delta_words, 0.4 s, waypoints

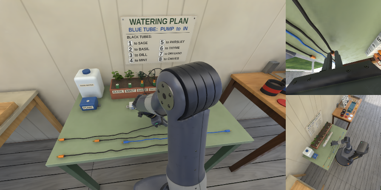R 134 562 390, 64 77 2, -4 0 100, 11. Base. Head -6 41. Camera 609, 0 66 75, 100 0 0

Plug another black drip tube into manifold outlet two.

R left 27 up 31 away 41 tipaway 2 cw 13 tipleft 21 close 11 B500500500
